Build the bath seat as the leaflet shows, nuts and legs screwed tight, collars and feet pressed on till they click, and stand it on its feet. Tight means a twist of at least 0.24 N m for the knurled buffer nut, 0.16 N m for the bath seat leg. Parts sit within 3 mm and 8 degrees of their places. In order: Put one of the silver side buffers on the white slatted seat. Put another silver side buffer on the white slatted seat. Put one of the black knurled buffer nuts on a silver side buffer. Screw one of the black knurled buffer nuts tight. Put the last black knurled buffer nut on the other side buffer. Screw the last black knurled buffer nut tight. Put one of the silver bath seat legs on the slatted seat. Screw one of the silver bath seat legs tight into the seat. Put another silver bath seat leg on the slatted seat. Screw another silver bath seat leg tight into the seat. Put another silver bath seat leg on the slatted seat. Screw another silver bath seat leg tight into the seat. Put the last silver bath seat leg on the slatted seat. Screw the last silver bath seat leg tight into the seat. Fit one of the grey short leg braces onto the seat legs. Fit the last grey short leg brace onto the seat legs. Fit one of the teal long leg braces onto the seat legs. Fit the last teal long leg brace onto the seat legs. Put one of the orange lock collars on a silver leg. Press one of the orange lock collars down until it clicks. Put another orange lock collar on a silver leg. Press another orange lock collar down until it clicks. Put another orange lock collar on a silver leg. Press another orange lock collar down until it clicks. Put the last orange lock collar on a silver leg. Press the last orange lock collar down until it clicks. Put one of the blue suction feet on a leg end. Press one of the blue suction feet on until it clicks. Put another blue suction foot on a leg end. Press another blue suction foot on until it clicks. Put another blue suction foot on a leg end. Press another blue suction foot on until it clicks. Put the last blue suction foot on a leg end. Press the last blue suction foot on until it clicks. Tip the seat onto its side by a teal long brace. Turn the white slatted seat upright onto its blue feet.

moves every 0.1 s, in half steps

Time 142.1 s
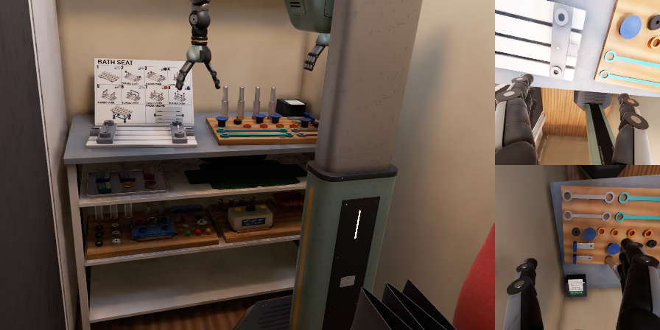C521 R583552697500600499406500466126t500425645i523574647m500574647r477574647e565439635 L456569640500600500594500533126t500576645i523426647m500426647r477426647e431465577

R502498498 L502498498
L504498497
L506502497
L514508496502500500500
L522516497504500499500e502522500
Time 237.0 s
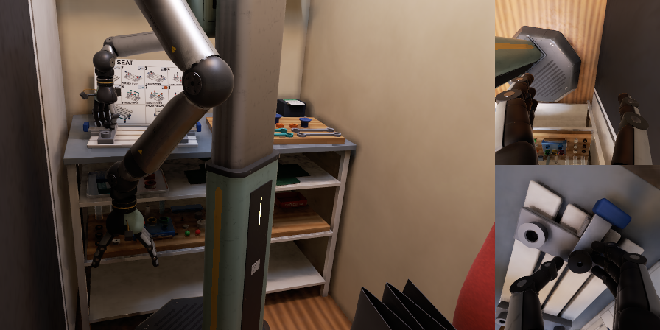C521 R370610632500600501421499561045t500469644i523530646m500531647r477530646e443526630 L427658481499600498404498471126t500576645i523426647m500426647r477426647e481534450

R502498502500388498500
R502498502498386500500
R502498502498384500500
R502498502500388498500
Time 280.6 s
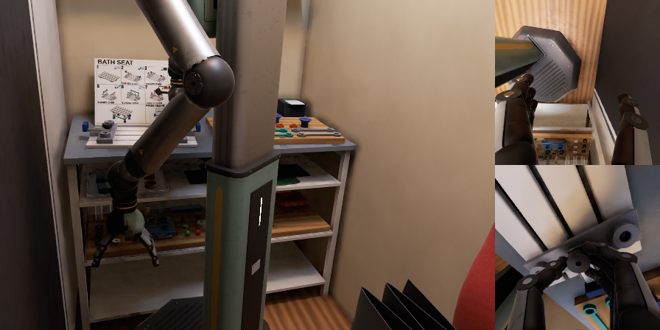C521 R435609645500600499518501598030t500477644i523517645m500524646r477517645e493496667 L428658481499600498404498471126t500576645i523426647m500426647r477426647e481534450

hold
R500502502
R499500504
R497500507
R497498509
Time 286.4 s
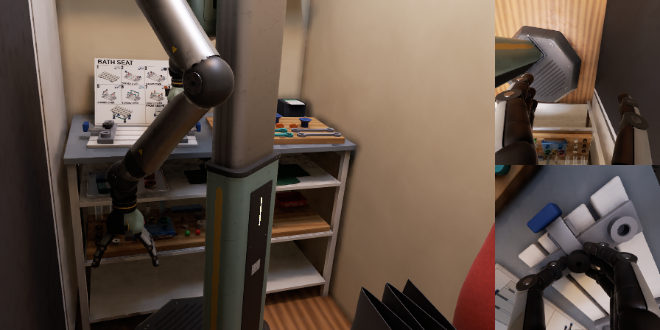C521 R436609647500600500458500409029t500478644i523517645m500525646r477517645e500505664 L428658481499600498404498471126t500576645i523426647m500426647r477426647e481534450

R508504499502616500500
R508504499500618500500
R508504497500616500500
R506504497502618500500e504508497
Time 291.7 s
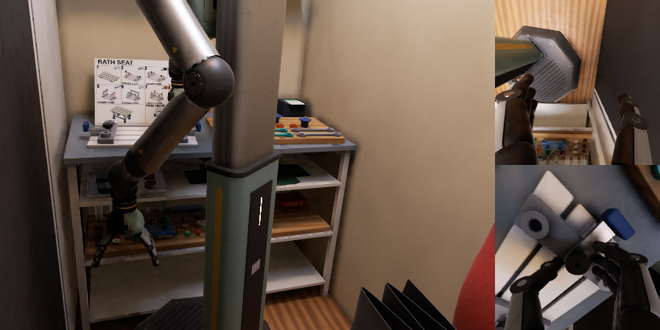C521 R436610647500600500592500460045t500468645i523531646m500531647r477530646e497502665 L428658481499600498404498471126t500576645i523426647m500426647r477426647e481534450

R500498498500386500500
R501498496498384498500
R501498496498386498500
R499498496500386500500
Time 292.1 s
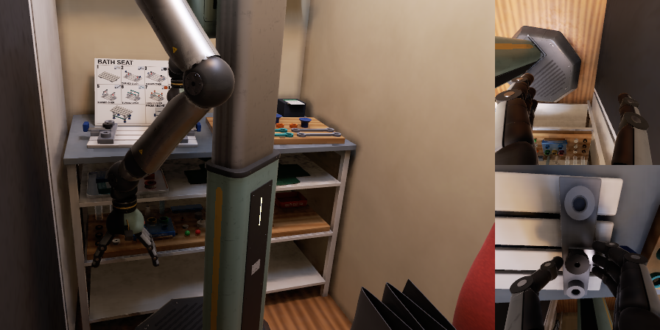C521 R436610647501600500589500545045t500468645i523531646m500531647r477530646e496500666 L428658481499600498404498471126t500576645i523426647m500426647r477426647e481534450

R501498496500384500500
R503498495500388500500e491484505
R503498495498386500500
R502498498500416498500
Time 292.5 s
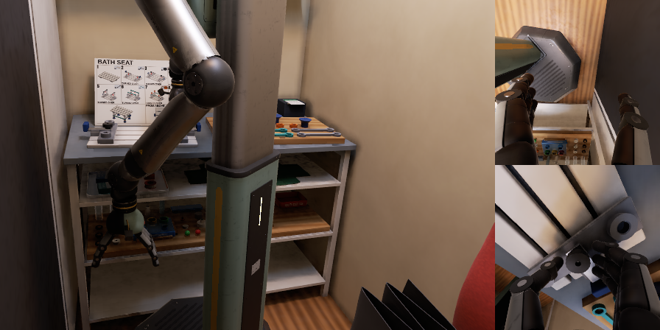C521 R436610647500600500527500596045t500468645i523531646m500531647r477530646e494497667 L428658481499600498404498471126t500576645i523426647m500426647r477426647e481534450

R502498498500464500500
R500498498500492500500
hold
hold
Rt500503500i500497500m500496500r500497500
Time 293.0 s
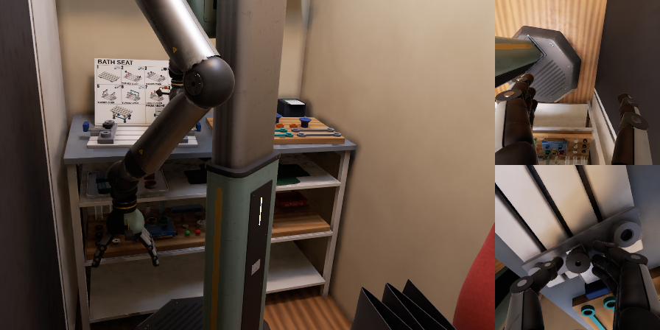C521 R436610647500600500518500598045t500468645i523531646m500531647r477530646e494497667 L428658481499600498404498471126t500576645i523426647m500426647r477426647e481534450

Rt500507500i500493500m500492500r500493500
Rt500510500i500490500m500489500r500490500
Rt500511500i500489500m500489500r500489500
Rt500501500i500501500m500499499r500501500
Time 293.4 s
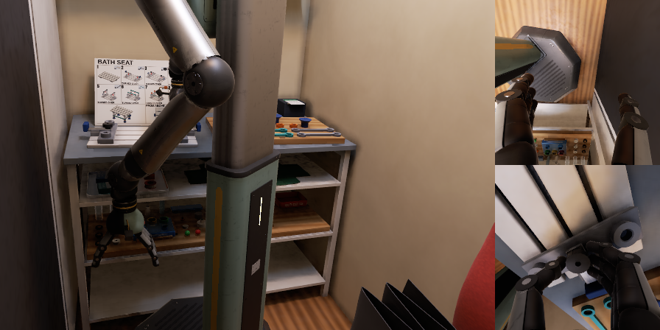C521 R436610647500600500518500598031t500475645i523521646m500524648r477521646e494497667 L428658481499600498404498471126t500576645i523426647m500426647r477426647e481534450

Rt500502499i500502500m500498499r500502500
Rt500506497i500502499m500496497r500502499
Rm500495498r500499499
R500498498500530500500t500509497i500496499m500492498r500495499
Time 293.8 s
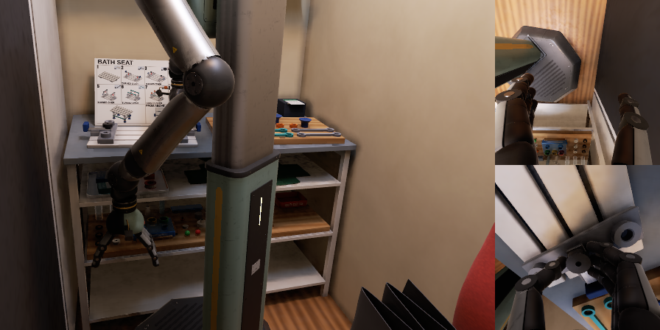C521 R436610646501600500521500598031t500476644i523523645m500525646r477522646e494497667 L428658481499600498404498471126t500576645i523426647m500426647r477426647e481534450

R500496500500576502500
R500496500502606502500t500508498i500497500
R500498500502614500500i500498500
R500498500502614500500t500509498
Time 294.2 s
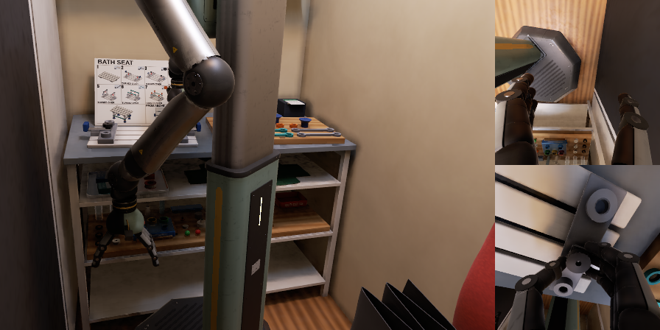C521 R436610647501600500583500555030t500476644i523520645m500524646r477519645e495499666 L428658481499600498404498471126t500576645i523426647m500426647r477426647e481534450

R500498502502616502500i500498500m500492499r500499500
R502498502500616502500m500491498
R504498501500614500500t500509497r500499500
R504498499502614500500t500510497i500499500m500490498r500499500e502506498
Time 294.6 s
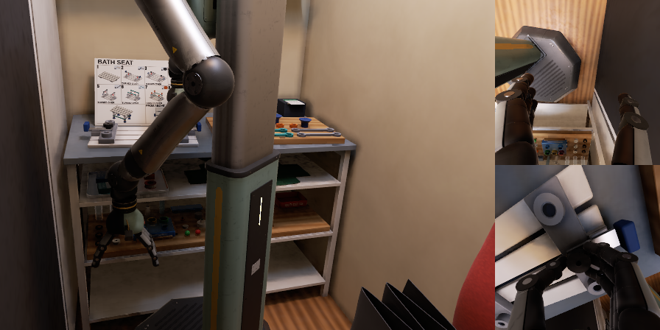C521 R435610647500600500596500471030t500477644i523518645m500524647r477518645e497502665 L428658481499600498404498471126t500576645i523426647m500426647r477426647e481534450

R504498499502614500500r500499500
R504498499500612502500
R506498497502616502500
R506498497502616500500
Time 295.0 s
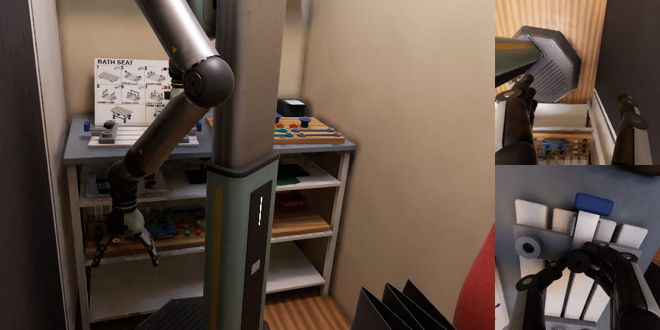C521 R436610648500600500540500408030t500477644i523518645m500524647r477517645e499503665 L428658481499600498404498471126t500576645i523426647m500426647r477426647e481534450

R504498497500616500500
R503498495500614502500
R503498495502616502500e506506497
R503498495502616500500
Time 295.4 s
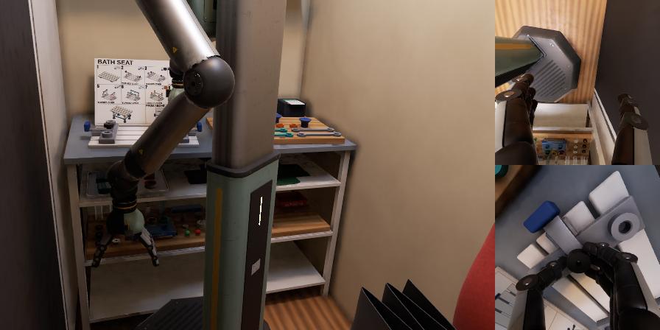C521 R436610648500600500456500410030t500477644i523518645m500524647r477517645e500505664 L428658481499600498404498471126t500576645i523426647m500426647r477426647e481534450

R501498496502614500500
R501498494502614502500
R501498494502614502500
R501498494500616502500
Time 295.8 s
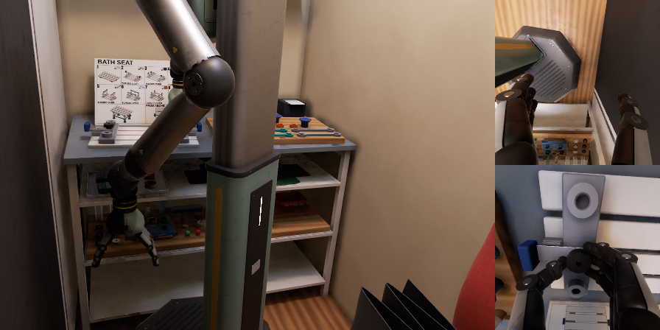C521 R437610648500600500403500476030t500477644i523518645m500524647r477517645e502508663 L428658481499600498404498471126t500576645i523426647m500426647r477426647e481534450

R499498494500616500500
R497498494502614500500e497508496
R497498494502612500500
R495498495502616502500
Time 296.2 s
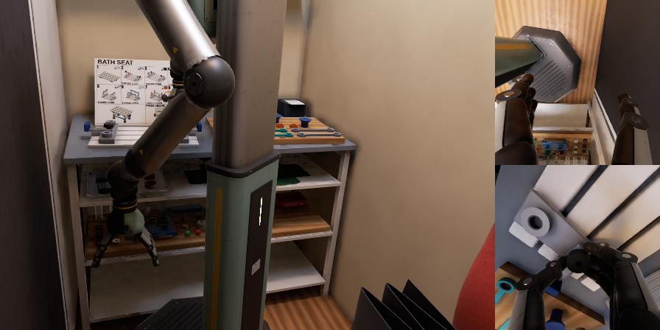C521 R437610647501600500419501558030t500477644i523518645m500524647r477517645e503510662 L428658481499600498404498471126t500576645i523426647m500426647r477426647e481534450

R495498495502614502500
R495498495500586500500
R495498497500538500500
hold
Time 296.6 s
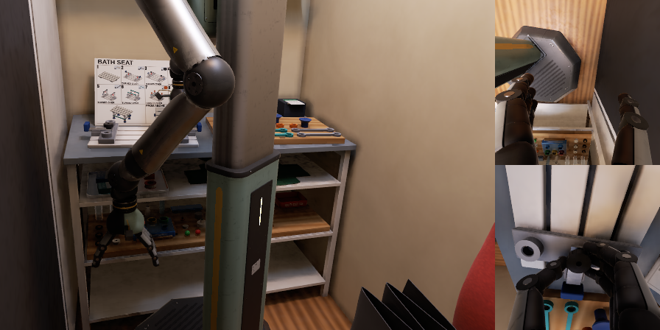C521 R437610647501600500456500590030t500477644i523518645m500525647r477517645e503512660 L428658481499600498404498471126t500576645i523426647m500426647r477426647e481534450

hold
Rt500507498i500499500m500492498r500499500
Rt500502500i500499500m500498500r500499500
Rt500499500i500501500m500501500r500501500
hold
Rt500499500i500502500m500501500r500502500
R498498498500500500500t500499500i500502500m500501500r500502500
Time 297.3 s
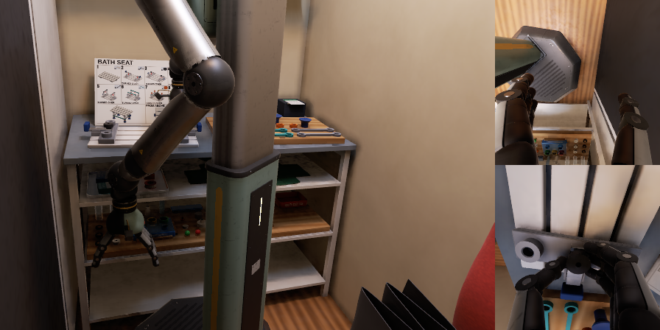C521 R437610647500600500456500590033t500475645i523518645m500526647r477518645e503512660 L428658481499600498404498471126t500576645i523426647m500426647r477426647e481534450

Rt500497500i500504500m500503500r500504500
Rt500492500i500510501m500506500r500510501
Rt500492500i500510501m500505499r500510501
Rt500495500i500508501m500502499r500509501
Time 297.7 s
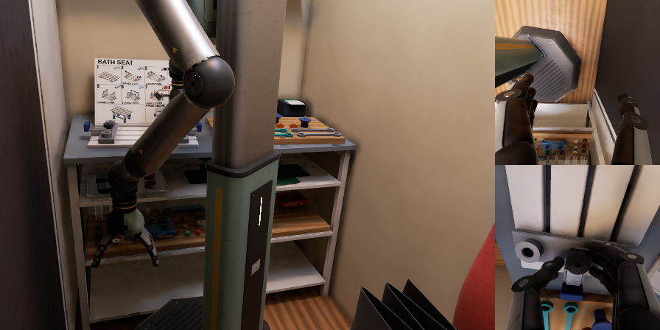C521 R436610647501600500456500590044t500469645i523527646m500531647r477526646e503512660 L428658481499600498404498471126t500576645i523426647m500426647r477426647e481534450

hold
hold
R502500498500490500500i500502500
R502500498500448500500
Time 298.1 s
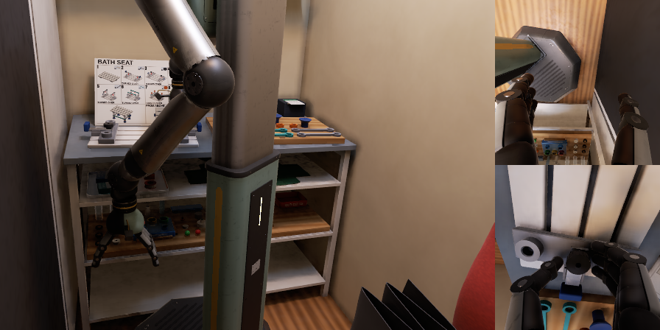C521 R437611647501600500449500586045t500468645i523530646m500531647r477530646e503512660 L428658481499600498404498471126t500576645i523426647m500426647r477426647e481534450

R502498500500406500500
R500496500500388500500
R502498500498386500500e493482509
R502498500498388498500
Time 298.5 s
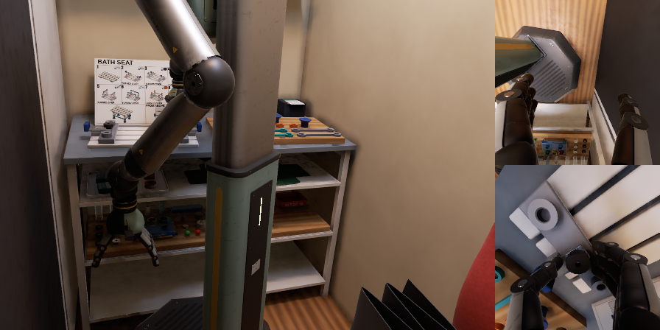C521 R437610647500600500402500519045t500468645i523531646m500531647r477530646e502509662 L428658481499600498404498471126t500576645i523426647m500426647r477426647e481534450

R500498500500386498500
R500498500500386500500
R500498500498384500500
R500498500498384500500
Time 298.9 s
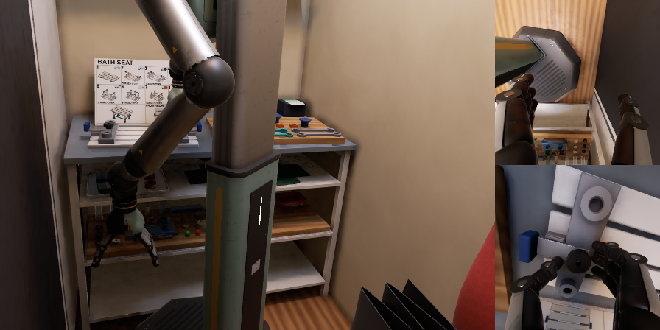C521 R437610647500600500422500437045t500468645i523531646m500531647r477530646e501507663 L428658481499600498404498471126t500576645i523426647m500426647r477426647e481534450

R500498498500388500500
R500498498500388498500
R498498498500386498500e489486508
R498498498500388500500
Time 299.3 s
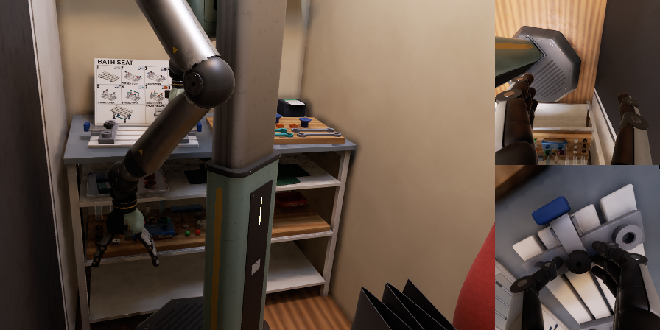C521 R436610648500600500496500400045t500468645i523531646m500531647r477530646e499505664 L428658481499600498404498471126t500576645i523426647m500426647r477426647e481534450

R498498498500384500500
R500498498500384498500
R499498496498384498500
R499498496498384500500
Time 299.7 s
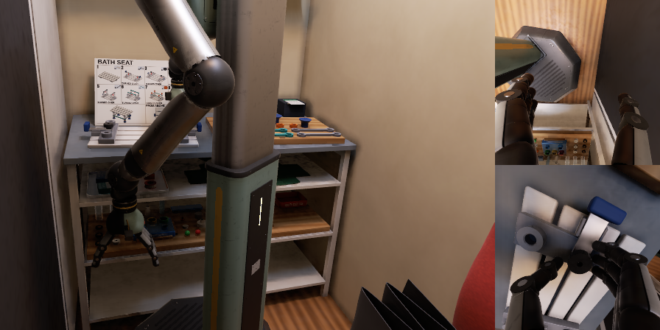C521 R436610647501600500574499433045t500468645i523531646m500531647r477530646e498503665 L428658481499600498404498471126t500576645i523426647m500426647r477426647e481534450

R499498496500386500500
R499498496500386500500
R499498496500386500500e489486506
R501498496500384500500
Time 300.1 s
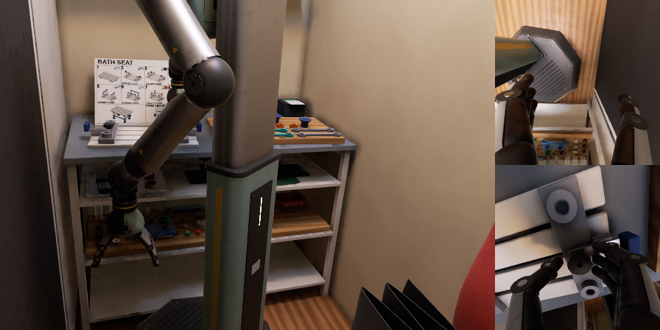C521 R436610647500600500599500513045t500468645i523531646m500531647r477530646e496501666 L428658481499600498404498471126t500576645i523426647m500426647r477426647e481534450

R501498496498384498500
R501498496498386498500
R502498498500386500500
R502498498500386500500
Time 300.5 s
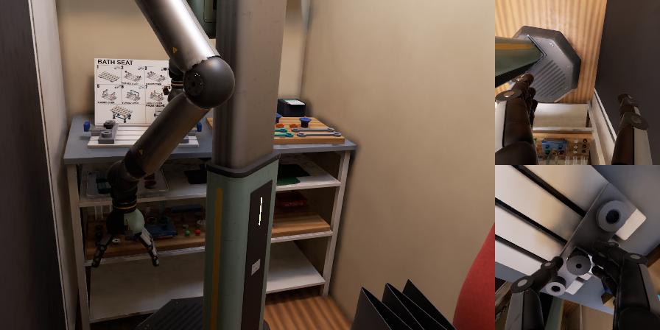C521 R436610647500600500554500584045t500468645i523531646m500531647r477530646e495499667 L428658481499600498404498471126t500576645i523426647m500426647r477426647e481534450

R502498498500396500500
R502498498500440500500
R502498498500480500500
hold
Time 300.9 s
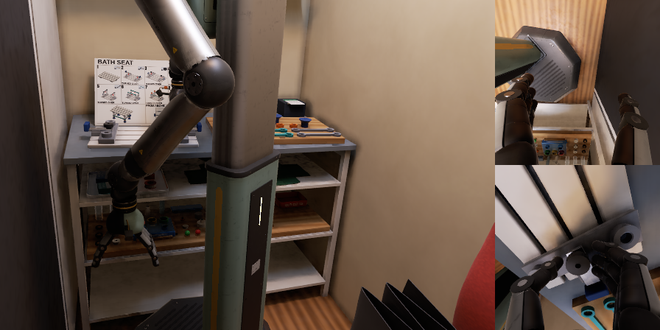C521 R436610647500600500518500598045t500468645i523531646m500531647r477530646e494497667 L428658481499600498404498471126t500576645i523426647m500426647r477426647e481534450

hold
Rt500502500i500498500m500498500r500498500
Rt500506500i500495500m500495500r500495500
Rt500509500i500491500m500491500r500492500
Rt500511500i500489500m500489500r500489500
Rt500502500i500499500m500499500r500499500
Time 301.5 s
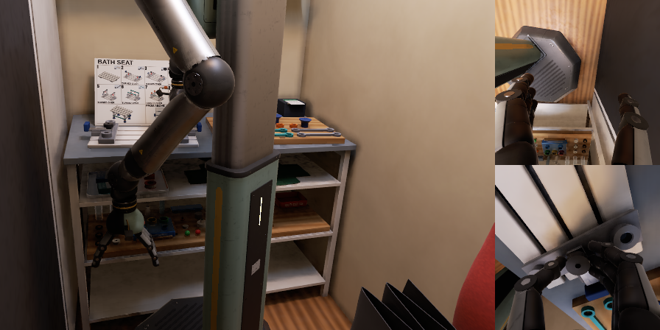C521 R436610647500600500518500598033t500474645i523523646m500525647r477523646e494497667 L428658481499600498404498471126t500576645i523426647m500426647r477426647e481534450

Rt500504499i500501500m500499499r500501500
Rt500507497i500501499m500497498r500501499
Rt500508497i500498499m500495498r500498499
R502498498500512500500t500510497i500495499m500493499r500495499
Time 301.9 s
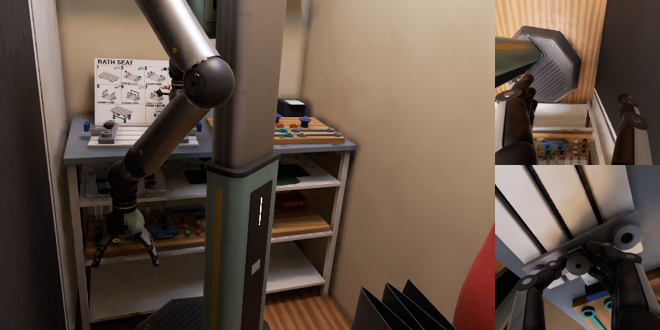C521 R436610647500600500518500598032t500476645i523523646m500525646r477522646e494498667 L428658481499600498404498471126t500576645i523426647m500426647r477426647e481534450

R500498498500554500500
R500498500500594500500m500492499e502504498
R500498500502612500500t500509498i500498500m500490498r500498500
R500498500502614500500i500498500r500498500
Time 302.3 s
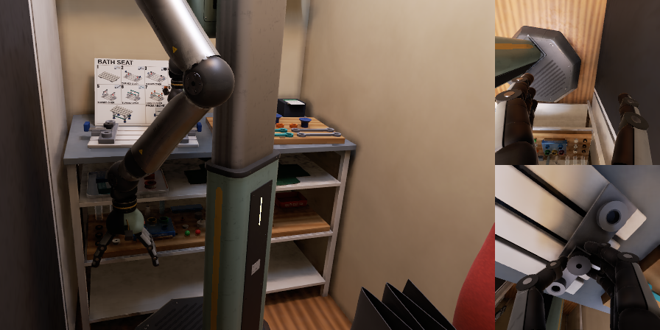C521 R436611647501600500571500571031t500477644i523519645m500526647r477518645e495499667 L428658481499600498404498471126t500576645i523426647m500426647r477426647e481534450

R500498500502614502500
R502498498502612502500t500509498m500489498
R502498498500614502500t500509497i500499500m500488497r500499500
R502498498500616502500i500499500r500499500
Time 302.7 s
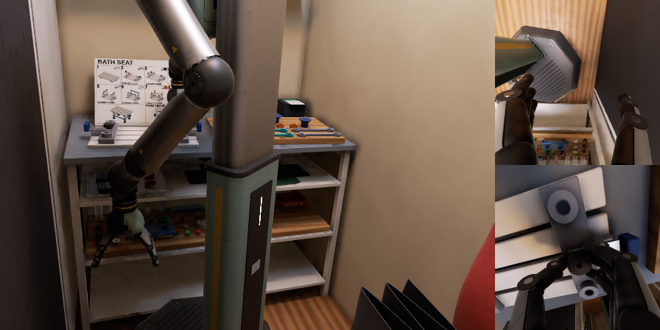C521 R436610647500600500600500493030t500478645i523518645m500526647r477517645e497501666 L428658481499600498404498471126t500576645i523426647m500426647r477426647e481534450

R500498498500616502500e504506497
R500498498502616500500
R500498498502616500500
R500498498502612502500
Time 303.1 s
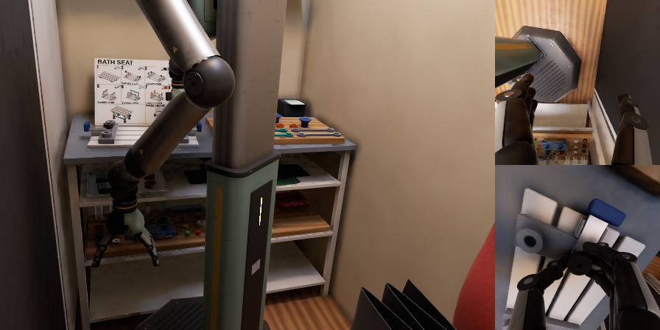C521 R436611648501600500557499418030t500478645i523517645m500526647r477516645e498503665 L428658481499600498404498471126t500576645i523426647m500426647r477426647e481534450

R500498498502614502500
R498498498502616502500
R498498498502612502500
R498498498502614502500e506506497
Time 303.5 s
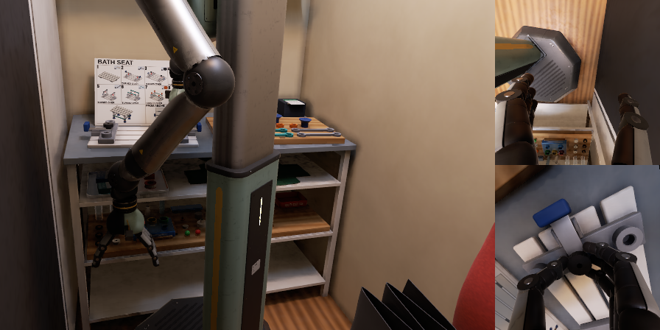C521 R437611647501600500475500403030t500478645i523517645m500526647r477516645e500506664 L428658481499600498404498471126t500576645i523426647m500426647r477426647e481534450

R498498498502614502500
R500498498502616502500
R499498496502616502500
R499498496502616500500
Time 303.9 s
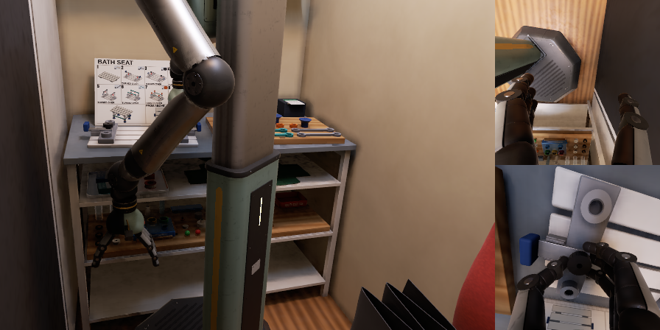C521 R437611647500600500410500457030t500478645i523517645m500526647r477516645e502508663 L428658481499600498404498471126t500576645i523426647m500426647r477426647e481534450

R500498498502614500500
R500498498502614500500e502506498
R499498496502616500500
R501498496502616500500
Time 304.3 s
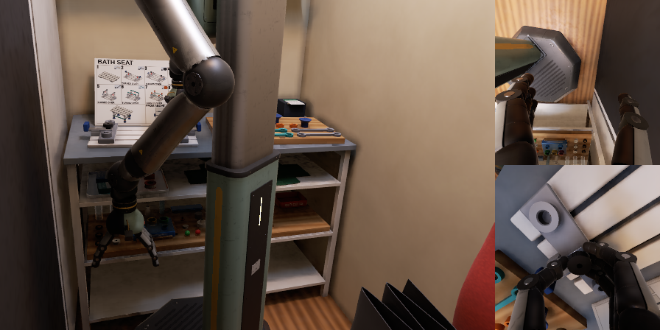C521 R436611647500600500409500541030t500478645i523517645m500526647r477516645e502510661 L428658481499600498404498471126t500576645i523426647m500426647r477426647e481534450

R502498498502614502500
R502498498502604500500
R504498497500560500500
R502498498500522500500
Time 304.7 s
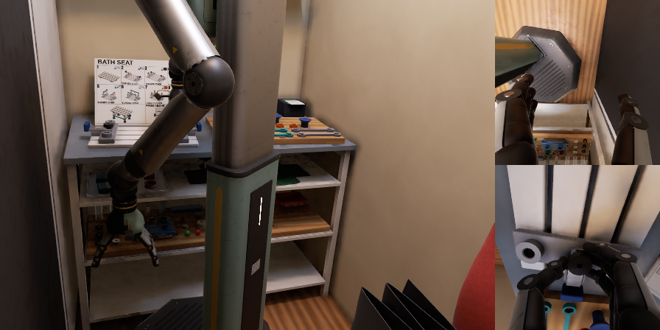C521 R436611647500600500456500590030t500478645i523517645m500526647r477516645e503512660 L428658481499600498404498471126t500576645i523426647m500426647r477426647e481534450

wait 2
Rt500506498m500491498
Rt500502500m500497500
Rt500499500m500501500
Ri500501500r500501500
Rt500499500i500502500m500501500r500502500
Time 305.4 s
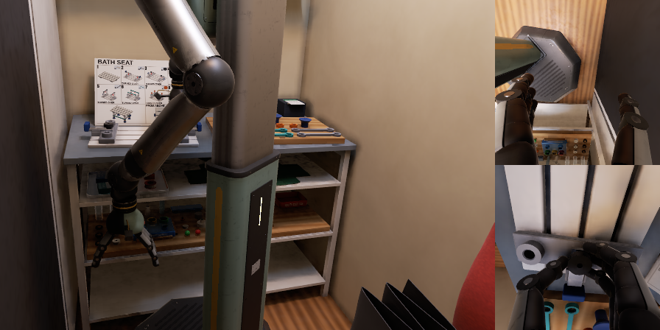C521 R436611647500600500457500591034t500477645i523518645m500528647r477517645e503512660 L428658481499600498404498471126t500576645i523426647m500426647r477426647e481534450

Rt500499500
Rt500496500i500504500m500503500r500504500
Rt500491500i500509501m500507500r500510501
Ri500511501m500507499r500511501
Rm500504499r500509501
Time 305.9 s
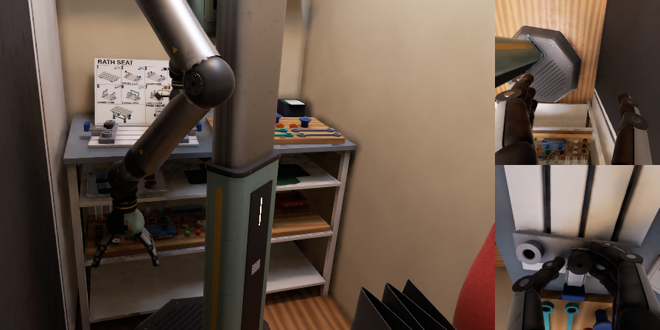C521 R436611647500600500457500591047t500470645i523526646m500534647r477526646e503512660 L428658481499600498404498471126t500576645i523426647m500426647r477426647e481534450

Rt500497500m500500499r500506501
Rm500497500
R502498498500488500500i500502500m500497500
R502498498500446500500m500497500
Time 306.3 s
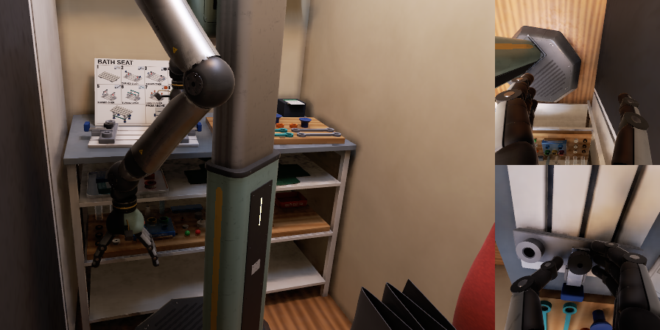C521 R437611647501600500449500586047t500468645i523530646m500532647r477530647e503512660 L428658481499600498404498471126t500576645i523426647m500426647r477426647e481534450

R502498498500406500500m500498500
R500498500498392500500e495484509
R502498500498388498500
R500498500500388500500
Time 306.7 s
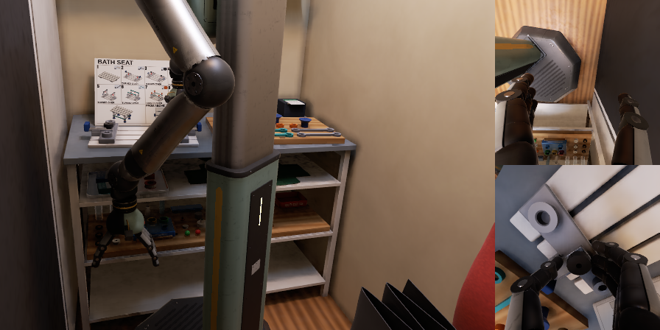C521 R437611647500600500402500521045t500468645i523531646m500531647r477530647e502510662 L428658481499600498404498471126t500576645i523426647m500426647r477426647e481534450

R500498498500386500500
R502498500500384498500
R500498500500386498500
R500498500498388498500
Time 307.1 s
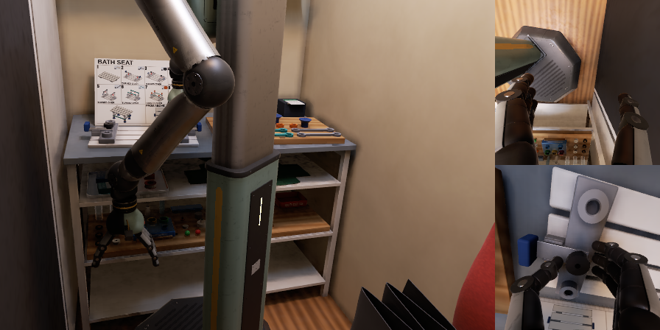C521 R437611647501600500421500439045t500468645i523531646m500531647r477530647e501508663 L428658481499600498404498471126t500576645i523426647m500426647r477426647e481534450

R498498500498384500500e491484507
R498498500500386500500
R500498498500388500500
R500498498500386500500
